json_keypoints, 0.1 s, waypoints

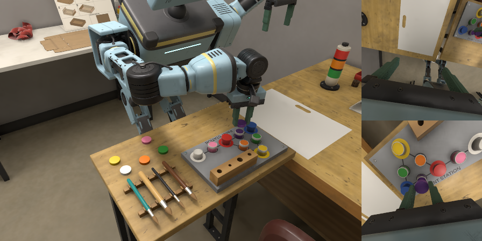R 516 1 82, 0 -1 -100, -34 -94 1, 34. L 367 285 316, 0 0 -100, 0 -100 0, 110. Base. Camera 990 -563 610, -67 45 -59, 56 83 0
{"right": {"points": [516.2, 2.6, 202.4, 525.2, 26.5, 82.1, 506.9, -24.1, 82.7]}, "left": {"points": [366.5, 284.6, 436.2, 366.6, 219.7, 316.2, 366.4, 349.7, 316.2]}, "base": [0.0, 0.0, 0.000]}

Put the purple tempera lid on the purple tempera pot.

{"right": {"points": [515.3, 2.2, 185.5, 519.5, 10.6, 65.4, 512.7, -8.4, 65.5]}, "left": {"points": [366.6, 285.0, 435.9, 366.8, 219.9, 316.0, 366.6, 349.9, 315.9]}, "base": [-0.1, 0.5, 0.001]}
